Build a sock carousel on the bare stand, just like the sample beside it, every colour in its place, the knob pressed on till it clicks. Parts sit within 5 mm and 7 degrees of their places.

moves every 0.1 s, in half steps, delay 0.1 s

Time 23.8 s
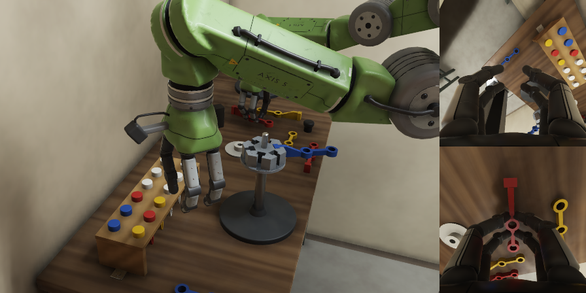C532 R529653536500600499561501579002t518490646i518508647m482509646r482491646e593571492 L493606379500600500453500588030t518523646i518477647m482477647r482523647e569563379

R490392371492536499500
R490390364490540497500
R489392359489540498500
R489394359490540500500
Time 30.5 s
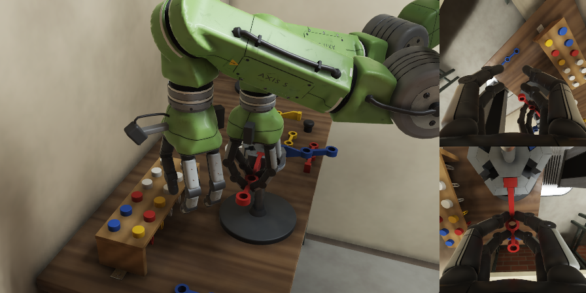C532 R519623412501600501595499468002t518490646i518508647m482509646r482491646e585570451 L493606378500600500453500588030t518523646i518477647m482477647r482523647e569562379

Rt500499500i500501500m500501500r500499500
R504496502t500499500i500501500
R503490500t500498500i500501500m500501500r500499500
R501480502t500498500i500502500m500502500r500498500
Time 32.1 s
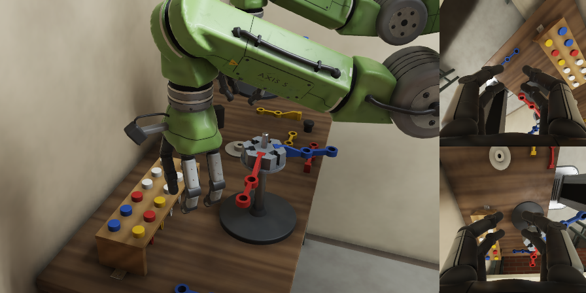C532 R518606470500600500595500467030t518477647i518523647m482523647r482477647e593564472 L493606378500600500453500588030t518523646i518477647m482477647r482523647e569562379

R571586617
R583600613501500502500
R596608608
R602608602
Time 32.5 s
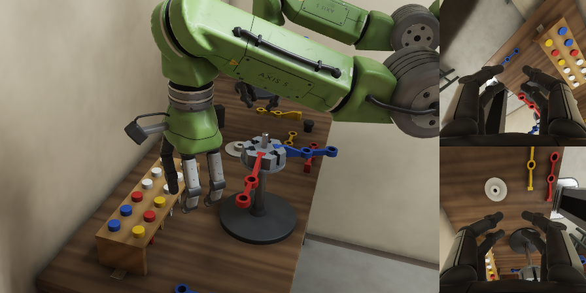C532 R534626494500600499595500467030t518477647i518523647m482523647r482477647e608574476 L493606379500600500453500588030t518523646i518477647m482477647r482523647e569562379

R599606588
R589600574502502499500e553522488
R562582551
R537560530
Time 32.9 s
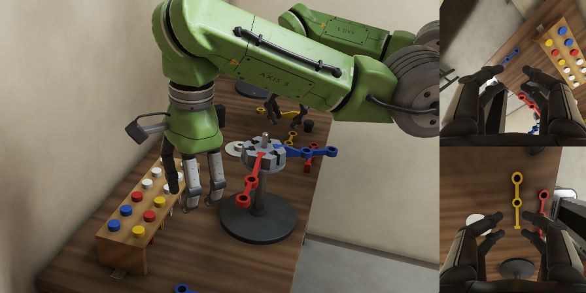C532 R551646509500600499594499467030t518477647i518523647m482523647r482477647e619580475 L494606379500600500453500588030t518523646i518477647m482477647r482523647e569562379

R517534513
R505514504
R503502500
R503500500501500502500
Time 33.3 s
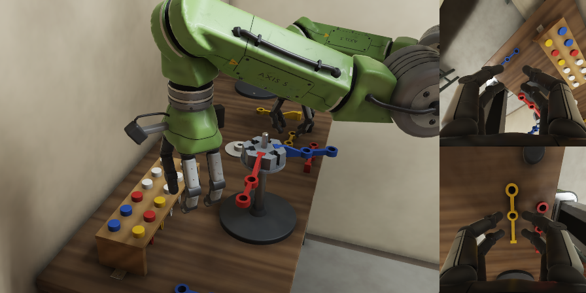C532 R553650511500600500594500467030t518477647i518523647m482523647r482477647e620581474 L493606379500600500453500588030t518523646i518477647m482477647r482523647e569562379

hold
hold
hold
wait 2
R500500497
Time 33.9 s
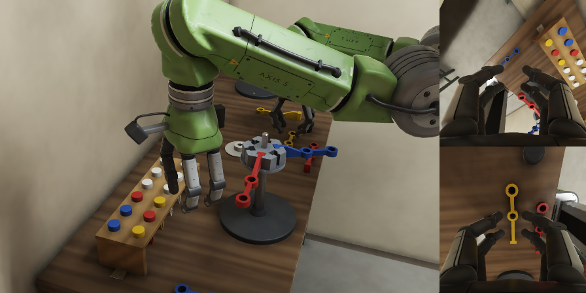C532 R553650511500600500594500467030t518477647i518523647m482523647r482477647e621581474 L493606379500600500453500588030t518523646i518477647m482477647r482523647e569562379

hold
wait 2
R502502499t500505500i500494500m500494500r500505500
R500508497
R500524497t500505500i500494500m500494500r500505500
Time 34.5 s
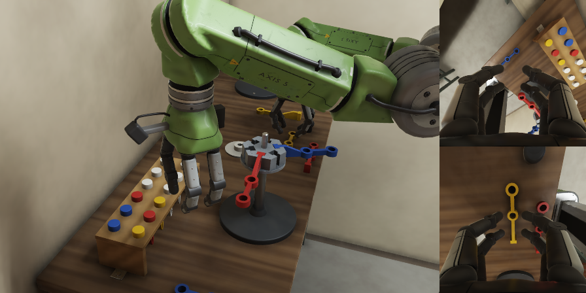C532 R553651511500600500594500467025t518479647i518521647m482521647r482479647e620581474 L494606379500600500453500588030t518523646i518477647m482477647r482523647e569562379

R500536497t500505500i500493500m500494500r500505500
R502544499t500505500i500494500m500494500r500505500
R502542499t500505500i500493499m500494499r500505500
R502530499t500505500i500493499m500494499r500505500
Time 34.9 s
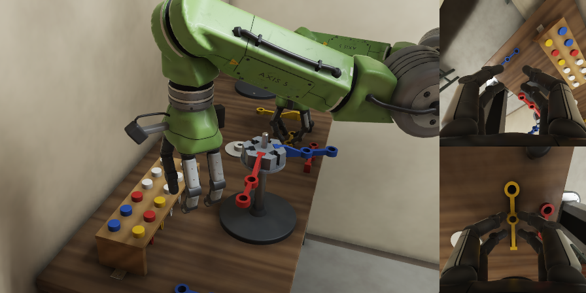C532 R552659510500600500594500467011t518486647i518513647m482514647r482485647e620584475 L493606379500600500453500588030t518523646i518477647m482477647r482523647e569562379

R502514499t500505500i500494500m500494500r500505500
R502506499t500505500i500495500r500505500
Rt500500499i500500499m500501500r500503500
Rt500506497i500490495m500491496r500509496
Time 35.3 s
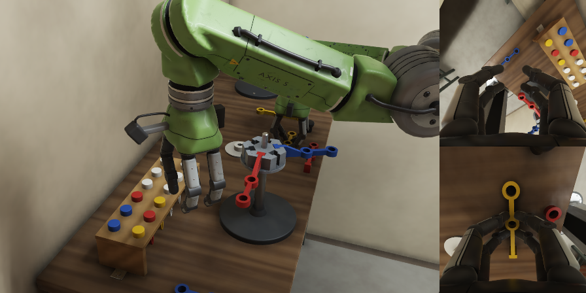C532 R552661510500600500594500467005t518489647i518510648m482510648r482489647e619584475 L494606378500600500453500588030t518523646i518477647m482477647r482523647e569562379

Rt500512494i500481491m500483491r500517492
Rt500517492i500476487m500476487r500522488
Rm500477488
R503500500i500477488m500478488
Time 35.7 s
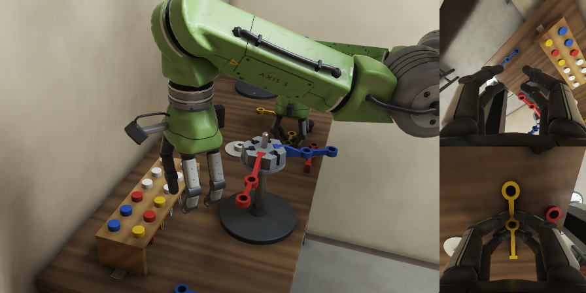C532 R552662510500600500594500467002t518490646i518508646m482508646r482490646e619584475 L493606379500600500453500588030t518523646i518477647m482477647r482523647e569562379

R503494500
R499484498
R480460490500508500500
R455436479500516497500
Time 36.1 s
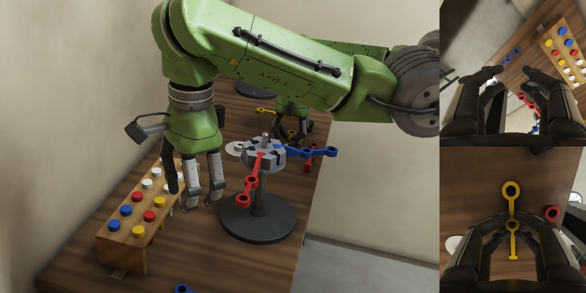C532 R552660510500600500594500466002t518490646i518508646m482508646r482490646e620584475 L493606379500600500453500588030t518523646i518477647m482477647r482523647e569562379

R414412464502532496500
R381400448502544496500
R360390434501554494500
R358390428500556493500
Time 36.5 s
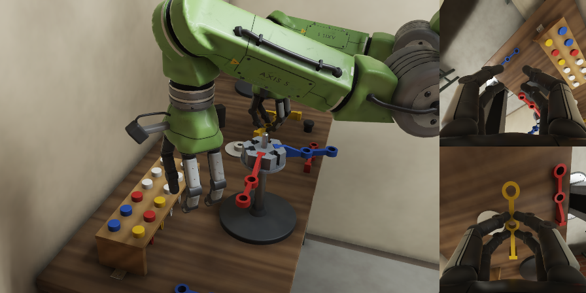C532 R529639499503600501580498440002t518490646i518508646m482508646r482490646e602578479 L494606379500600500453500588030t518523646i518477647m482477647r482523647e569562379

R369388425500558493500
R386390422498558494500
R408390421498558494500
R427394420498558494500
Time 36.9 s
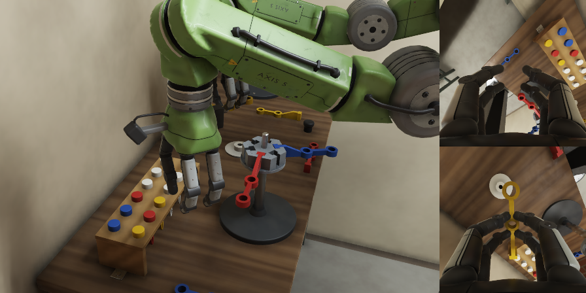C532 R505617483509600499549495413002t518490646i518508646m482508646r482490646e576565477 L493606379500600500453500588030t518523646i518477647m482477647r482523647e569562379

R450406418496558495500
R470426415496558495500e455452476
R495454412496558495500e484464472 Le494508499
R516476409495558496500e509480471
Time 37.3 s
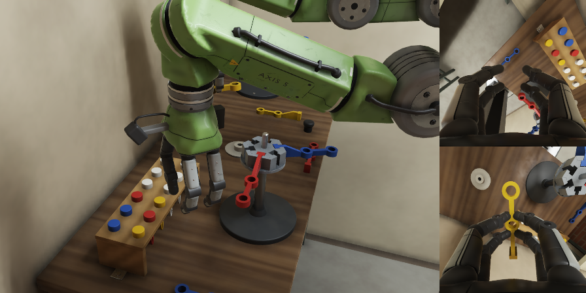C532 R497601465511599494509492401002t518490646i518508646m482508646r482490646e567554471 L493606378500600500453500588030t518523646i518477647m482477647r482523647e569562379

R543494407494558495500
R562496405494560495500
R584502401494560495500
R597500399493558498500
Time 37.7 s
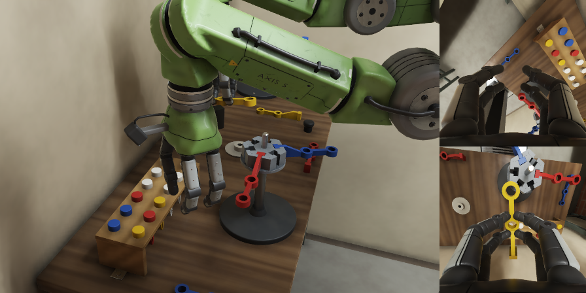C532 R509601445510598486467490406002t518490646i518508646m482508646r482490646e577559466 L493606378500600500453500588030t518523646i518477647m482477647r482523647e569563379

R610500403493556498500
R613500407492552496500
R606500418492546496500
R591504431493538498500
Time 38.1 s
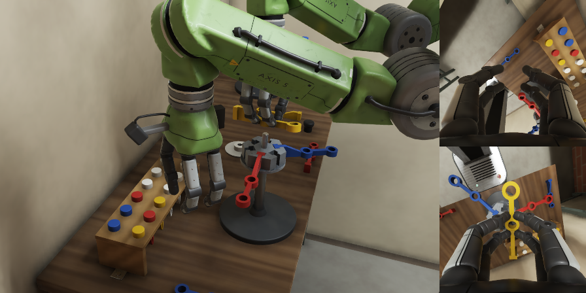C532 R530601426504598479435486425002t518490646i518508646m482508646r482490646e594571463 L494606378500600500453500588030t518523646i518477647m482477647r482523647e569563379

R568514450496528498500
R548526467496518498500
R527540483
R512546493499504498500
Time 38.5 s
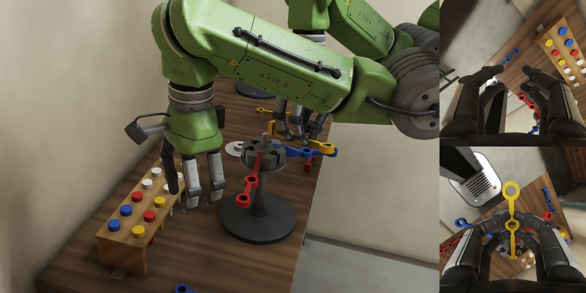C532 R541606418501597476425485436002t518490646i518508646m482508646r482490646e602580463 L493606378500600500453500588030t518523646i518477647m482477647r482523647e568563379

R504536499
R503520500
R503506500
R504502502
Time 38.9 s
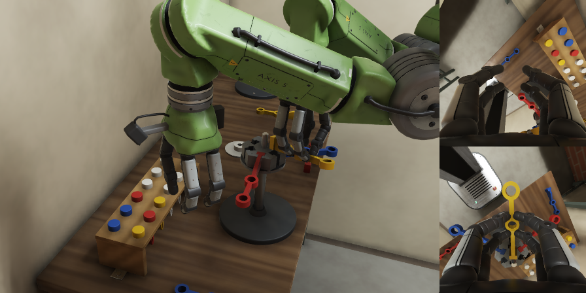C532 R541611417502597476424486437002t518490646i518508646m482508646r482490646e603583463 L493606378500600500453500588030t518523646i518477647m482477647r482523647e569563379

hold
hold
hold
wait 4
R502504503
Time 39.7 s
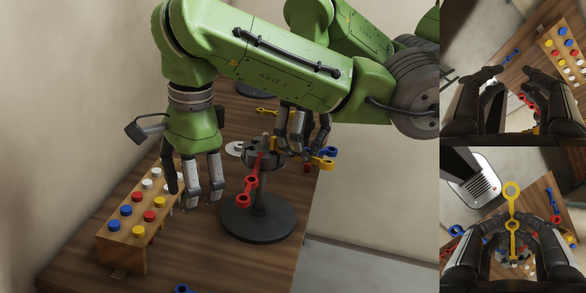C532 R541611418501597476424486437002t518490646i518508646m482508646r482490646e603583463 L493606378500600500453500588030t518523646i518477647m482477647r482523647e569563379

R502510503499498498500
R501510504
R501506504e503498500
R502504506e505496504
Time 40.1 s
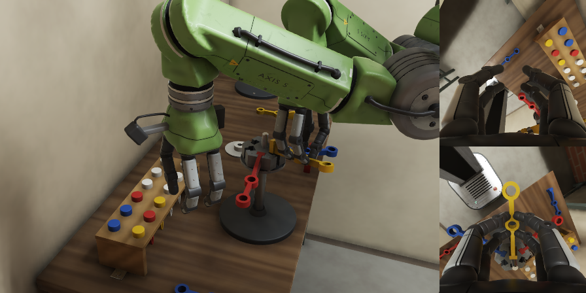C532 R541613418503597476424486436002t518490646i518508646m482508646r482490646e603584464 L493606378500600500453500588030t518523646i518477647m482477647r482523647e569562379

R503506508501500502500e505496504
R504512502511500502500
R505518496521498502500
R504514495518498501500
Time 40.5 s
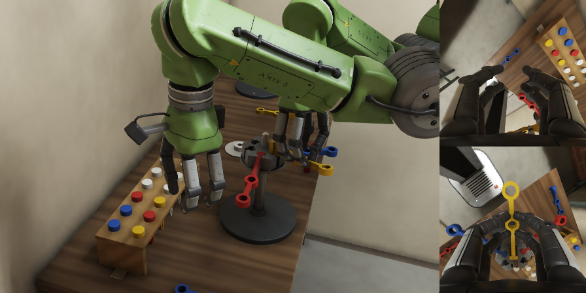C532 R541615418502598483425490435002t518490646i518508646m482509646r482491646e603583463 L494606378500600500453500588030t518523646i518477647m482477647r482523647e569562379

hold
hold
hold
R503516498513500501500
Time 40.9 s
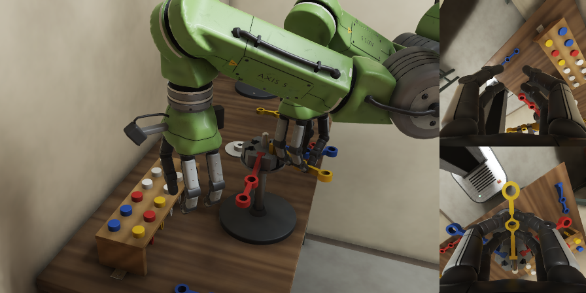C532 R541616418502599486425492434002t518490646i518508646m482508646r482490646e603582462 L493606378500600500453500588030t518523646i518477647m482477647r482523647e569562379

R502532493526500501500
R502532493523500501500
R502522496
R503510500503500500500
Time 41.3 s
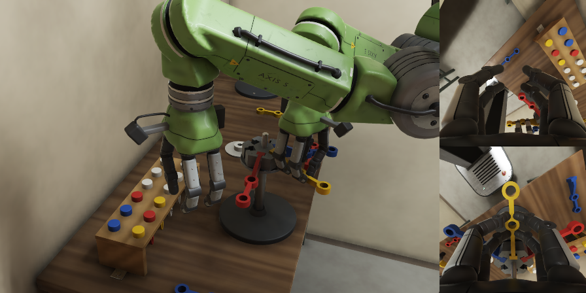C532 R541622417501600500425501434002t518490646i518508646m482508646r482490646e602582459 L493606378500600500453500588030t518523646i518477647m482477647r482523647e569562379

hold
hold
R503498500
Rt500512495i500483492m500483492r500516493
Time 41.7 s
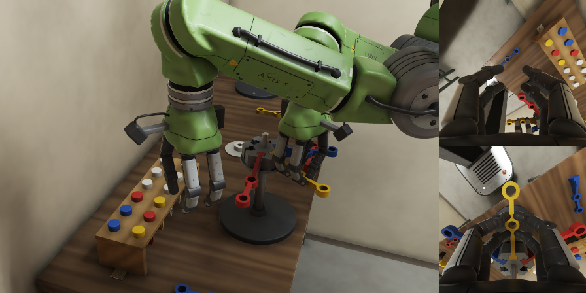C532 R541623418501600500425501433002t518490646i518508646m482508646r482490646e602582459 L493606378500600500453500588030t518523646i518477647m482477647r482523647e569562379

R503500500t500504499i500494498m500494498r500506498
Rt500499500i500501500m500501500r500499500
Rt500499500i500501500m500501500
R503496500t500498499i500502499m500502499r500499499
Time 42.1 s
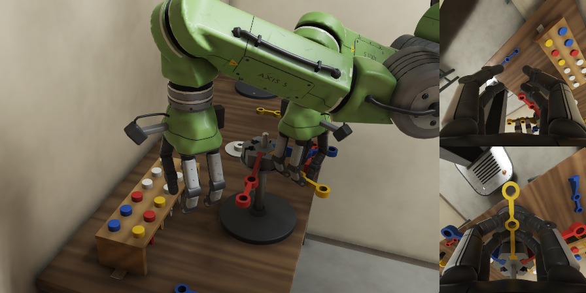C532 R541623418501600500425501433006t518488647i518510647m482510646r482488646e602582459 L493606378500600500453500588030t518523646i518477647m482477647r482523647e569562379

R503490500t500498499i500502499m500502499r500498499
R501480502t500494500i500507500m500506500r500494500
R499456506t500490500i500512500m500511500r500489500
R493432515m500510501r500491501 L502498503
